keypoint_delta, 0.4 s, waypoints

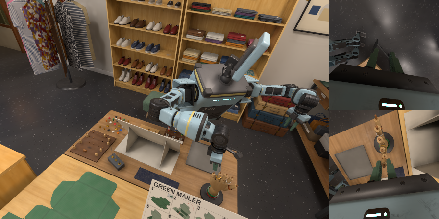R 317 672 458, 16 98 -7, -41 0 -91, 15. L 887 646 772, 0 100 -1, 37 -1 -93, 32. Base. Camera 1703, 6 60 80, 100 -10 0

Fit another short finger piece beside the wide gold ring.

R501522500494501486507500513 B500500500
